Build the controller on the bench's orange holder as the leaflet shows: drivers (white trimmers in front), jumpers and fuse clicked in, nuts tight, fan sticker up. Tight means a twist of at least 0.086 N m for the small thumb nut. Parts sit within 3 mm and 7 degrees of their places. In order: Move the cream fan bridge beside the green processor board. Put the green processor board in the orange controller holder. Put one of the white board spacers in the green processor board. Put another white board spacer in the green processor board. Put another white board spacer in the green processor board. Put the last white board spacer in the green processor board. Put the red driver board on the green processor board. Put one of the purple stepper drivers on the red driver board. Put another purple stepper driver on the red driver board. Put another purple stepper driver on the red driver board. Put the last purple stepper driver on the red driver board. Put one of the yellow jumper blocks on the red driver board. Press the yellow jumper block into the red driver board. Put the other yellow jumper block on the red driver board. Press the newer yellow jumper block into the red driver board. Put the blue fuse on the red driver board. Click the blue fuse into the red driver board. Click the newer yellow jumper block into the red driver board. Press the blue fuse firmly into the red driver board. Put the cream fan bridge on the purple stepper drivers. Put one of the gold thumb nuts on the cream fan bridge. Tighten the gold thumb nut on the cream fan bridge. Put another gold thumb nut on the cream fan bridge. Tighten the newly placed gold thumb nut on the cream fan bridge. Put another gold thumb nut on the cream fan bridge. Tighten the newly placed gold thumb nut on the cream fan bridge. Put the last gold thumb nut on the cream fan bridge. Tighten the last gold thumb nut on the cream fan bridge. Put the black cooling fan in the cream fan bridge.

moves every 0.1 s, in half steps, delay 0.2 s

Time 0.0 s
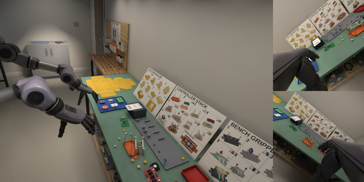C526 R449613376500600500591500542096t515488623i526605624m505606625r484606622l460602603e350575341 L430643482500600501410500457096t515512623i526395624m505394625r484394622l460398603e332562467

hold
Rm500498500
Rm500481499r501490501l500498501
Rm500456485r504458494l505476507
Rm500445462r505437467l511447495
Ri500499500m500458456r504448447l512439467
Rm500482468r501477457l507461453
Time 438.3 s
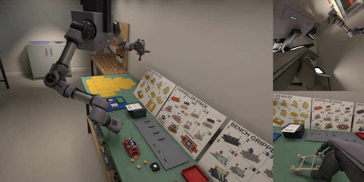C526 R479667448487585551599507514029t514515624i523575626m505545563r488542556l472539551e394596457 L519564564550482415583539540096t515512623i526395624m505394625r484394622l460398603e473585682

R506530483536500512500
R503526490527500509500
R501516496515500506500
R498512498507498505500
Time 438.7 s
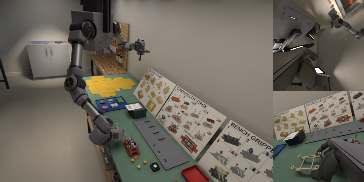C526 R481673445482563575598509516030t515515624i523575626m505545563r488543555l472540551e421600456 L519564564550482415583539540096t515512623i526395624m505394625r484394622l460398603e473585682

R498512500
R500510500500500502500t501512499i499488498
Rt500501500i500499500
Rt500499500i500501500
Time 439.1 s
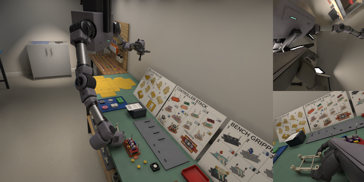C526 R481675445480559579598510517030t516515624i523575626m505545563r488543555l472540551e437595455 L519564564550482415583539540096t515512623i526395624m505394625r484394622l460398603e472585682

hold
Rt500499500i500501500
hold
Rt500496500i500504500
Rt500493500i501508500m500499505r500498504l500498504
Rt500495500i501507500m500500506r500497506l501498505
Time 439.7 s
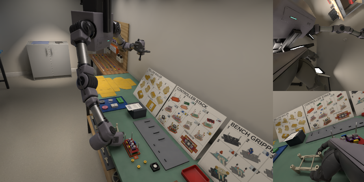C526 R481676444480559579598511517033t515513624i523578626m505545563r488543555l472540551e439594455 L519564564550482415583539540096t515512623i526395624m505394625r484394622l460398603e473585682

Rt500498500m500500506r500498508l501498506
Ri500501500m500500506l500499504
Rm500499505r500500504l500500503
R500500496498500498500r500500503l500500502
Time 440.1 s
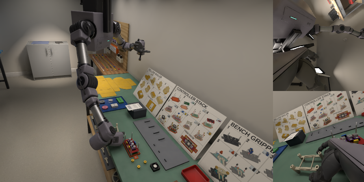C526 R481676444480559579598511517042t515507624i524585626m505544569r489540562l473538557e439594455 L519564564550482415583539540096t515512623i526395624m505394625r484394622l460398603e473585682

R500494498492500497500
R499486504488500497500
R491484511483500496500
R495482509473500491500
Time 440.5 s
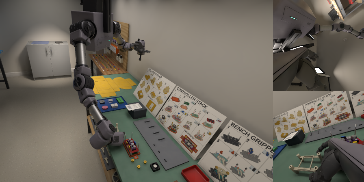C526 R481675444480562576598510517041t515508624i524585626m505543574r489540566l473538559e433597456 L519564564550482415583539540096t515512623i526395624m505394625r484394622l460398603e473585682

R495478511464500488500
R492478515458500487500
R490480519446500485500
R491480523435500482500
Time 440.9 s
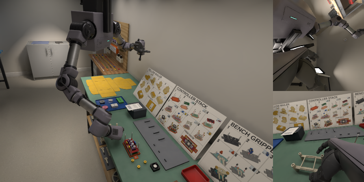C526 R480671446484579560598508515041t515508624i524585626m505543574r489541566l473538559e409600457 L519564564550482415583539540096t515512623i526395624m505394625r484394622l460398603e473585682

R491482525435498480500
R493486523441498481500
R496494515456500485500
R497502508473500491500
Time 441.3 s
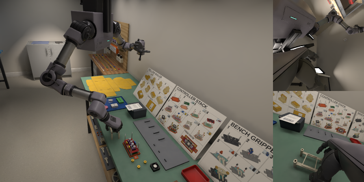C526 R478668449495598518599502514041t515508624i524585626m505543574r489540566l473538559e386597462 L519564564550482415583539540096t515512623i526395624m505394625r484394622l460398603e473585682

R498506502487500496500
hold
hold
hold
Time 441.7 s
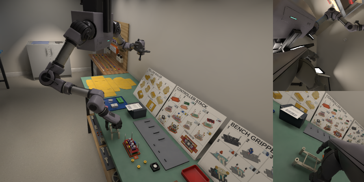C526 R478668450502600501599498514041t515508624i524585626m505543574r489540566l473538559e379599470 L519564564550482415583539540096t515512623i526395624m505394625r484394622l460398603e473585682

R503512508i500499500
R504522514t500499500i500500499
R502524518500502500500t500505500i500495500r500500499l500500499
R502518514t499500500i500499500r500499500l500500501
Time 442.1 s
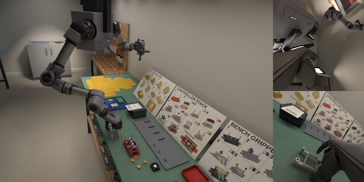C526 R478670450502600501599498514041t515508624i524585626m505543574r489540566l473538559e380600472 L519564564550482415583539540096t515512623i526395624m505394625r484394622l460398603e473585682

R501512506t500503500i500497500l500500501
R502508502t500503500i500495500l500500501
R500504500t500503500
Rt500503500i500495500
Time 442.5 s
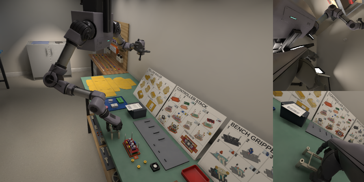C526 R478673453502600501599498513038t515509624i524582626m505543574r489540566l473538560e381603477 L519564564550482415583539540096t515512623i526395624m505394625r484394622l460398603e473585682

Rt500503500i500495500
Rt500503500i500495500
Rt500502500i500497500l500500499
Rt500510499i499491498m500500498r500501498l500500498
Rt501518497i499484496m500500497r500500497l500500497
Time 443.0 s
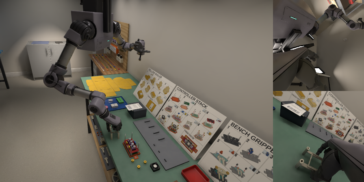C526 R478674453502600501599498513032t515513625i523576626m505543574r489540566l473538560e382604477 L519564564550482415583539540096t515512623i526395624m505394625r484394622l460398603e473585682

Rt502520497i499481495m500500497r500500497
Rt502522496i498480495m500500497r500500497l500500498
Rt503521497i498479495m500500497r500500497l500500498
Rm500500497r500500497l500500498
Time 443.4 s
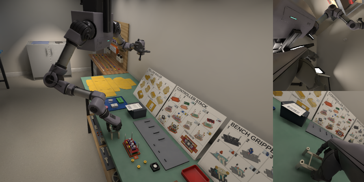C526 R478674453501600501599498513029t514514624i523574625m505543571r489540563l473538557e382604477 L519564564550482415583539540096t515512623i526395624m505394625r484394622l460398603e473585682

R500498500t504521497m500500497r500500497l500500498
R500490500
R500476500m500500497r500501497l500501498
R500456500
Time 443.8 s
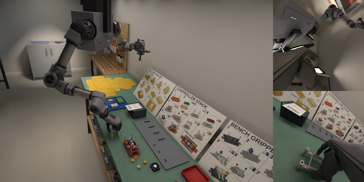C526 R478674453502600501599498513029t513514624i523574626m505543567r489540560l473538555e382604477 L519564564550482415583539540096t515512623i526395624m505394625r484394622l460398603e473585682

R502438498
R503428496t505522496m500501498r500501499l500501498
R509426491500498502500
R523436477500496502500
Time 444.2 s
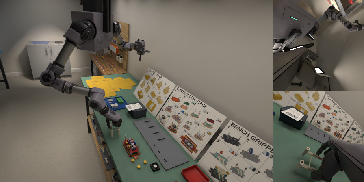C526 R478665453501600500599498513029t513514624i523574626m505543565r488541557l473539553e378599472 L519564564550482415583539540096t515512623i526395624m505394625r484394622l460398603e473585682

R540448461500492500500m500501499r500501499l500501499
R555468443500490500500
R566486429500488500500
R573496424500488500500
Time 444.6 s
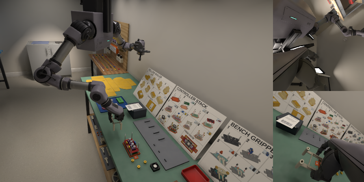C526 R483651448501600500599499516030t515514624i523574626m505544563r488542556l472540551e380591459 L519564564550482415583539540096t515512623i526395624m505394625r484394622l460398603e473585682

R575498424500486500500
R566498433500488500500
R555500443500490500500
R538502461498494498500
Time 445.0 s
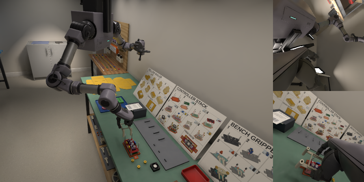C526 R498649432500600501597499525030t515514624i523574626m505545562r488543556l472540551e400597455 L519564564550482415583539540096t515512623i526395624m505394625r484394622l460398603e473585682

R519504477498496498500
R507512491
R502514498
R500510500
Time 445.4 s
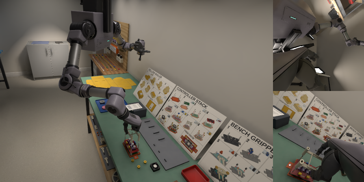C526 R507650423501600501595499531030t515514624i523574626m505545562r488543556l472540551e415598455 L519564564550482415583539540096t515512623i526395624m505394625r484394622l460398603e473585682

hold
hold
hold
R500502502
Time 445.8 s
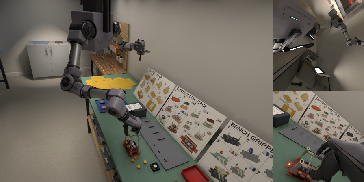C526 R507652423501600500595499531030t515514624i523574626m505545562r488543556l472540551e416599456 L519564564550482415583539540096t515512623i526395624m505394625r484394622l460398603e473585682

R502504502500502502500
R502506500
R504506500
R502506500
R500504500
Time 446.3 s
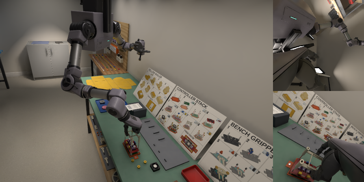C526 R507652423500600501595499530030t515514624i523574626m505545562r488543556l472540551e417600456 L519564564550482415583539540096t515512623i526395624m505394625r484394622l460398603e473585682

R498504500
R498504500
R500504500
hold
